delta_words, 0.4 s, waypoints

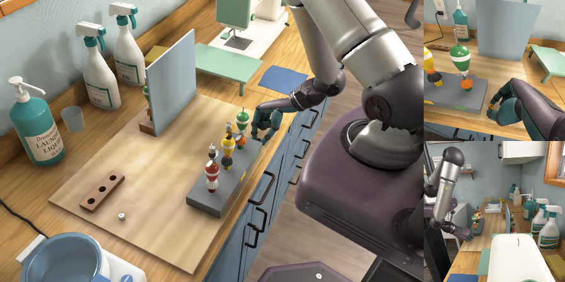R 135 703 734, -30 87 -40, -79 0 61, 3, tips 15 33 125, 16 59 127, 7 43 75, -10 40 66, -21 39 60. Base. Camera 1608, 0 70 72, 100 0 0

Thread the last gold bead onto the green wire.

R left 1 up 16 tipaway 0 close 3t501506498i501494497m500500495r500500495l501500495 B500500500
